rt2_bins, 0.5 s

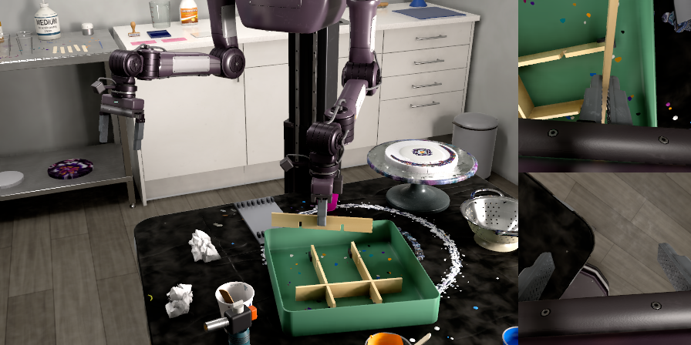R 471 -286 235, 26 0 -97, 0 -100 0, 110. L 406 282 117, 0 -1 -100, -93 -37 1, 5. Base. Camera 1566 825 819, -78 -48 -41, -52 86 -2

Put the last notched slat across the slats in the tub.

0 128 128 128 128 128 128 0 146 171 101 129 128 179 255 128 128 128
